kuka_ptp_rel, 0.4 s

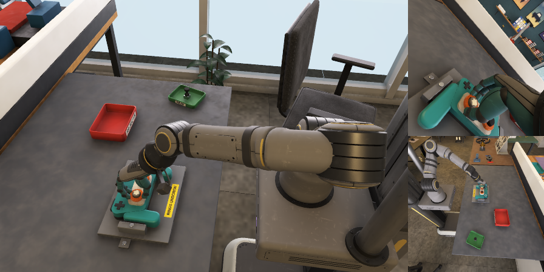R joints 89 -49 93 124 80 36 -39, 473 115 943, -2 0 -100, 100 -2 -2, 25, tips 13 20 104, 20 57 105, 5 58 105. Torso joints 546. Base. Camera 263 524 1560, 8 -71 -70, -99 -13 1

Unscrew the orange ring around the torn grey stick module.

PTP_REL {A1 6.39, A2 -17.93, A3 -2.44, A4 -19.32, A5 -23.92, A6 26.96, A7 67.68}
GRIP(10.3)
